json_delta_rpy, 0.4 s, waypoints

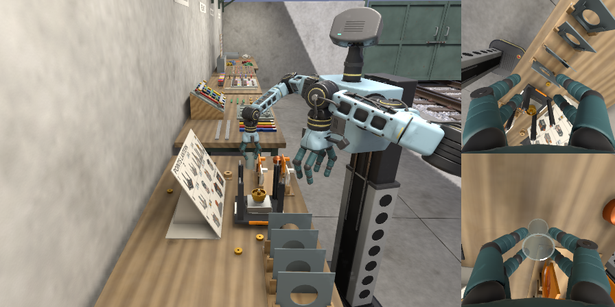R 309 -387 61, 0 0 -100, -100 5 0, 30, tips 19 -22 131, 19 23 131, -19 23 131, -19 -22 131. L 325 292 295, 0 0 -100, 92 38 0, 52, tips 19 34 131, 19 -34 131, -19 -34 131, -19 34 131. Base. Camera 715 980 676, -20 -90 -39, -98 22 0

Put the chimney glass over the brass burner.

{"right": {"position": {"x": 0.3, "y": 2.1, "z": 48.8}, "grip": 0.13, "thumb": {"thumb_x": -0.1, "thumb_y": 6.5, "thumb_z": -1.8}, "index": {"index_x": 0.0, "index_y": -11.0, "index_z": -4.0}, "middle": {"middle_x": 0.0, "middle_y": -10.0, "middle_z": -3.0}, "ring": {"ring_x": 0.0, "ring_y": 8.7, "ring_z": -2.7}}, "left": {"position": {"x": 0.1, "y": 0.2, "z": -0.1}, "index": {"index_x": 0.0, "index_y": -0.8, "index_z": 0.1}, "middle": {"middle_x": 0.0, "middle_y": -0.2, "middle_z": 0.0}, "ring": {"ring_x": 0.0, "ring_y": 0.3, "ring_z": 0.0}}, "base": {"forward": 0.0, "left": -0.1, "turn_left": 0.0}}
